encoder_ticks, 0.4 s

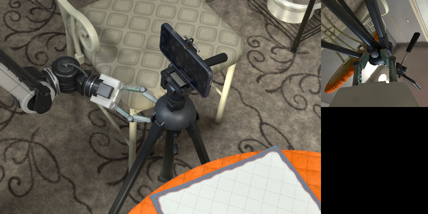R joints -43 54 157 -90 60 123, 726 353 745, 96 -29 0, 24 81 54, 37. Torso joints 89. Base. Camera 802 -435 1845, -4 59 -81, 99 15 6
1560,2664,3834,1025,2725,3445,37,89,0,0,2048

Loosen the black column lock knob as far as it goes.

1565,2666,3831,1025,2719,3444,37,89,0,0,2048
